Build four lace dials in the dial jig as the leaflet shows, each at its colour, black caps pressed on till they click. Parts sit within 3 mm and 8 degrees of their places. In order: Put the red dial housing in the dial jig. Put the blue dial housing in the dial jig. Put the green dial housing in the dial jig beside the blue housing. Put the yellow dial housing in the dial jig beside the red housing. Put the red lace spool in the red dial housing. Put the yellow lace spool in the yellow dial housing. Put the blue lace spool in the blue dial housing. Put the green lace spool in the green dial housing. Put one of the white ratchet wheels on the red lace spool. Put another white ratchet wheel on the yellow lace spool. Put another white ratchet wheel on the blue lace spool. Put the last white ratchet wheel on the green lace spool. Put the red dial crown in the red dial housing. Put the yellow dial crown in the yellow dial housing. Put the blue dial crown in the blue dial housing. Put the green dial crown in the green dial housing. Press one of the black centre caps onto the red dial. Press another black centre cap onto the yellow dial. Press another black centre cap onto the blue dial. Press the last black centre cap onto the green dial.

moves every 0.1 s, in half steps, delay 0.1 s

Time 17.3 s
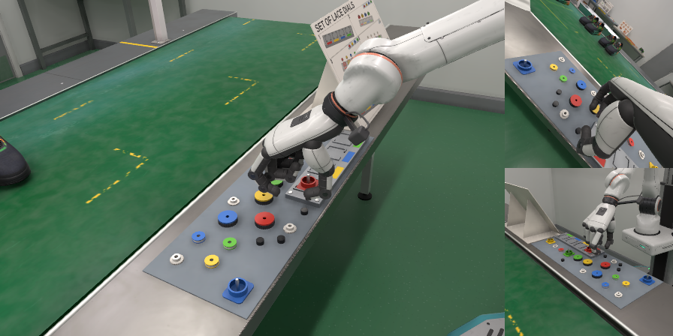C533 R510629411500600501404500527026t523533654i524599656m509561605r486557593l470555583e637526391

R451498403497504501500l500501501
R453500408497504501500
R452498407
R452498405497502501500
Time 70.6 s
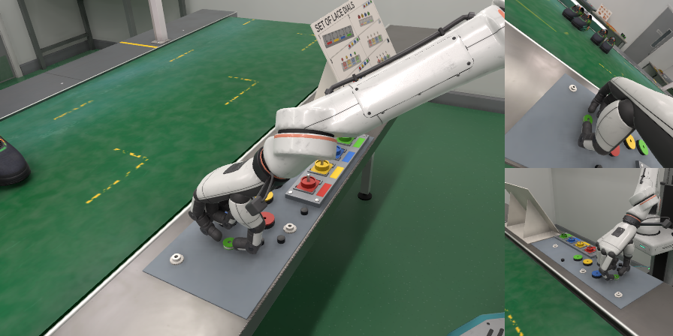C533 R482637394496600503414496552010t524543655i525588657m509561605r486557594l469556584e612538385

Rt500503500i500495500
Rt500504500i500495500
Rt501504500i501495500
Rt501501498i501498498m500501499r500500499
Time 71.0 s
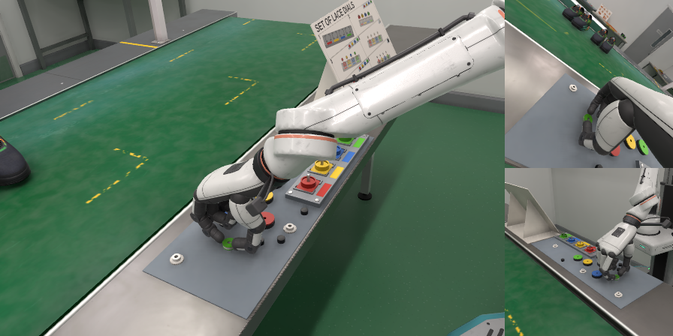C533 R482637394496600503414496552006t524545656i525584658m509561605r486557594l469556584e612537385

Rt501502498i501498498m500500496r500501497l501500497
Rm500499495r500500496
R502496501t500502499i500498499m500500495r500500496l501501496
R502494501m500500496r499501496l500501497
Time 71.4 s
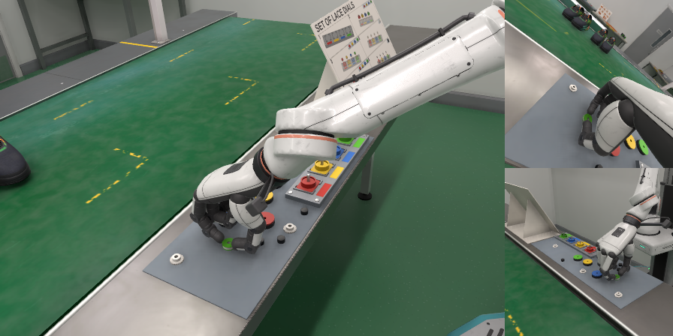C533 R482637394496600503414496552007t525545655i526584657m509561600r486557590l470556581e612538385

R502490501
R504484501
R508468507500498500500m500501499r500501499l501500499
R514450515500494500500
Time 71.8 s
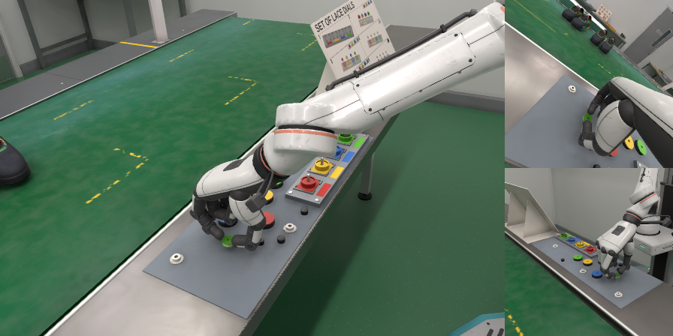C533 R482634394497600503414496551007t525545655i526584657m509562598r486558587l470557579e613536385

R531446538500492500500
R549456559500490500500
R562470577497490501500
R567484582498490499500
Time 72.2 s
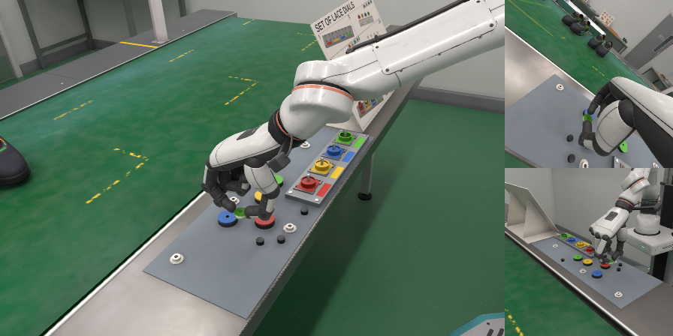C533 R491624406496600502411495545007t525545655i526584657m509562597r486558587l470557578e624531390

R569494587500488500500
R566498584500488500500
R568498585500490500500
R569496583501490498500
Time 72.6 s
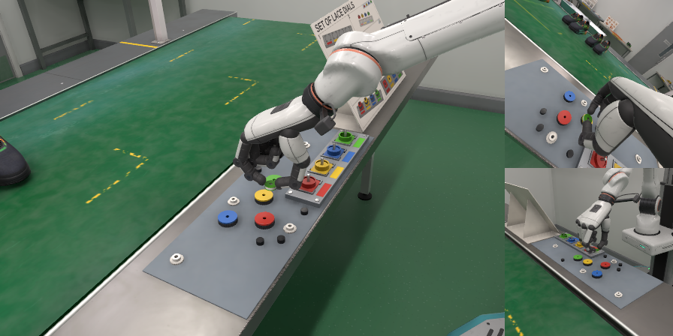C533 R505624425495600501407495537007t525545655i526584657m509562597r486558587l470557578e636526394

R569498583501490498500
R569498587501488498500
R568498585501488498500
R567500582501490498500
